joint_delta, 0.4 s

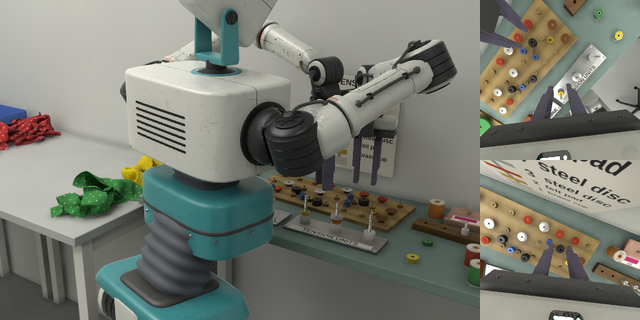R joints 112 14 -116 82 -65 74 -147, 499 -61 74, 0 -1 -100, 45 -89 1, 33. L joints 118 1 -103 102 -66 73 -112, 331 -69 109, 3 -2 -100, -46 -89 0, 33. Torso joints 317. Base. Camera -616 -873 585, 62 72 -33, 76 -65 0

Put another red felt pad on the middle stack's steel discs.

R467374508389519495519500 L497669443610467487431500 B500500500
